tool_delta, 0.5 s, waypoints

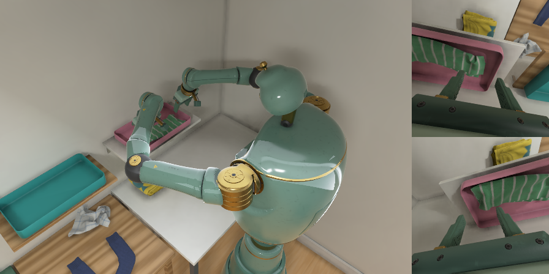R -105 896 1203, -28 92 27, -69 1 -73, 62. L -259 895 1022, -29 91 28, -69 0 -73, 62. Base. Camera 2106, 1 67 74, 100 -1 0

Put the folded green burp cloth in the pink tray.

R557470463498499497508 L552519464499499496508 B500500500
